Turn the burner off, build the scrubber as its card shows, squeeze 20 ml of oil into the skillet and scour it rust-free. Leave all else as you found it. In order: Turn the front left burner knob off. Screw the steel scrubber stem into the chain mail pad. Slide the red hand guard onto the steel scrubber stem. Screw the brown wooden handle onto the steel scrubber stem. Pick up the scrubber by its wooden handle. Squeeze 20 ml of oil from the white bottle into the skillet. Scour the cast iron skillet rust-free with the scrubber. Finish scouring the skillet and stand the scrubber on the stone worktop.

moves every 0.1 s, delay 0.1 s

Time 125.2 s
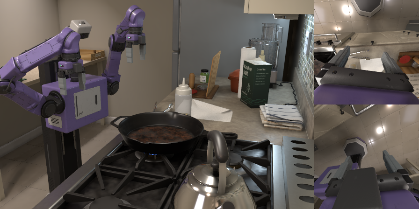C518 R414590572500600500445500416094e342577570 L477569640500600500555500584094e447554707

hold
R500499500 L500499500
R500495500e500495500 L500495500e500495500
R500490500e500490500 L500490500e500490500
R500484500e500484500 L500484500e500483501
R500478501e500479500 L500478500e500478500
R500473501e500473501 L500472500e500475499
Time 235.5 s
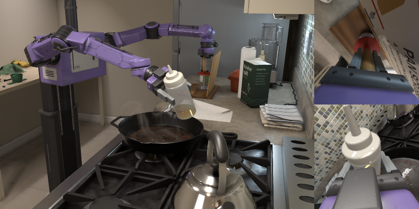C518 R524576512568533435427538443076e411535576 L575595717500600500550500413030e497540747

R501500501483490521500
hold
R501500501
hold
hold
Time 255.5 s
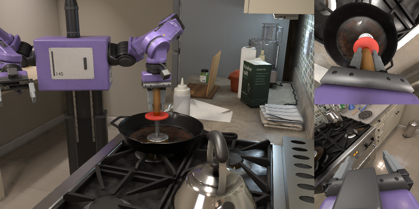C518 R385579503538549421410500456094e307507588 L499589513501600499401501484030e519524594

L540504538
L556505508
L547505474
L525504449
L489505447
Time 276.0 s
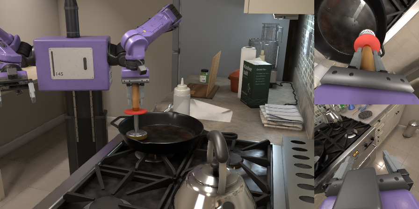C518 R385579503538549421410500456094e307507588 L483588526500600498401499484031e517515603

L560505540
L567505522
L571505504
L571505486
L565504471
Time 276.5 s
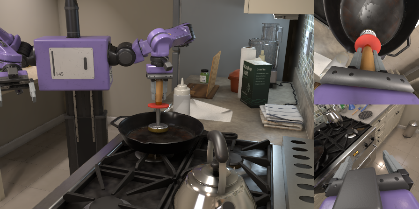C518 R385579503538549421410500456094e307507588 L507588541498600499401498485031e534536621

L556503455
L543503442
L527503432
L509504427
L489505427
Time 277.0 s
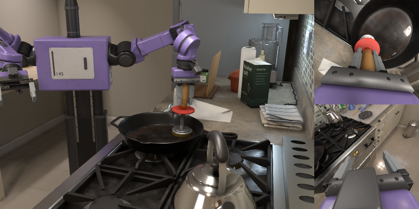C518 R385579503538548421410500456094e307507588 L528588524499600501401499484030e529530607

L471505432
L454505441
L442505453
L432505469
L428504487
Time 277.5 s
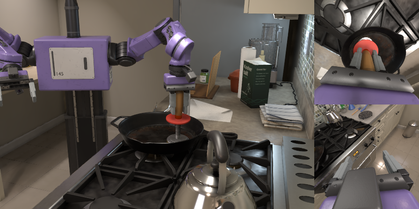C518 R385579503538548421410500456094e307507588 L517588499501600500401501484030e511528582

L427504506
L431503524
L440503541
L452503555
L468503566
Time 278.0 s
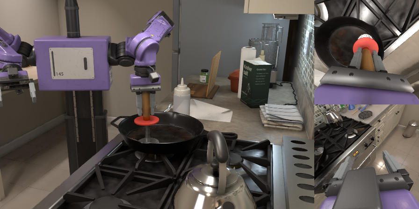C518 R385579503538549421410500456094e307507588 L490589501501600499401501484031e506520583

L484504571
L503504573
L522504570
L539505563
L553505551
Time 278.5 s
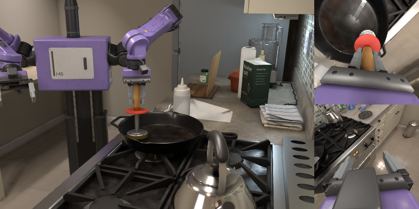C518 R385579503538549421410500456094e307507588 L484588528500600497401499484030e518515604

L563505534
L569505517
L572505497
L571504480
L563503464
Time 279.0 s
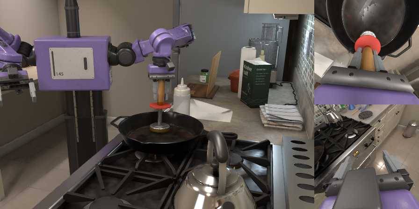C518 R385579503538549421410500456094e307507588 L508588541498600499401498485031e534536621

L551503451
L537503438
L520504430
L501504426
L481505428
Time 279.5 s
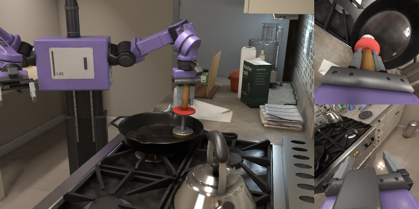C518 R385579503538548421410500456094e307507588 L528588522499600501401499484030e527529605

L463505435
L448505446
L436505460
L429504477
L426504497
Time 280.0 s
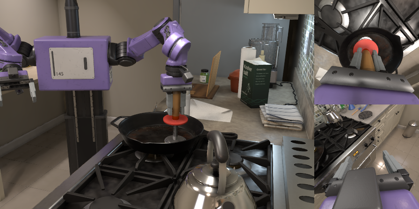C518 R385579503538549421410500456094e307507588 L514588498501600500401501484030e510527581

L428504516
L435503534
L447503549
L461503562
L477504569
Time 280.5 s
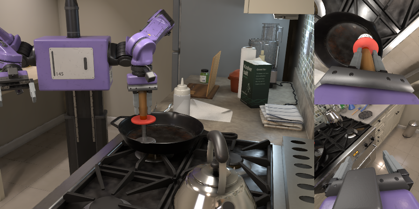C518 R385579503538549421410500456094e307507588 L487589503501600499401501484030e507519584

L496504573
L515504572
L533505566
L548506556
L559505542
